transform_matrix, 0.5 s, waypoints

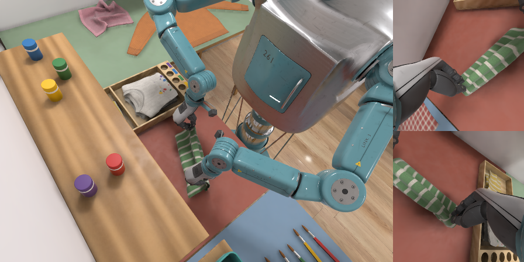R 365 -101 90, -35 16 -92, 84 -39 -38, 0, tips 15 38 125, 22 51 126, 4 51 126. L 456 93 89, -35 17 -92, -83 40 38, 0, tips 16 -39 125, 23 -51 126, 5 -49 124. Base. Camera 715 248 866, -39 -35 -85, -79 61 11
right matrix: 0.419 0.839 -0.348 0.365 0.908 -0.386 0.163 -0.101 0.002 -0.384 -0.923 0.090; gripper: 0.000; thumb: 0.015 0.038 0.125; index: 0.022 0.051 0.126; middle: 0.004 0.051 0.126
left matrix: -0.429 -0.834 -0.347 0.456 -0.903 0.395 0.167 0.093 -0.003 0.385 -0.923 0.089; gripper: 0.000; thumb: 0.016 -0.039 0.125; index: 0.023 -0.051 0.126; middle: 0.005 -0.049 0.124
base: 0.000 0.000 0.000

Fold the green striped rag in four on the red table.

right matrix: 0.417 0.815 -0.402 0.384 0.909 -0.371 0.191 -0.110 0.007 -0.445 -0.896 0.078; thumb: 0.018 0.070 0.110; index: 0.019 0.032 0.117; middle: 0.005 0.041 0.120
left matrix: -0.430 -0.810 -0.399 0.475 -0.903 0.384 0.192 0.084 -0.002 0.443 -0.896 0.077; thumb: 0.019 -0.069 0.110; index: 0.019 -0.031 0.116; middle: 0.005 -0.043 0.121
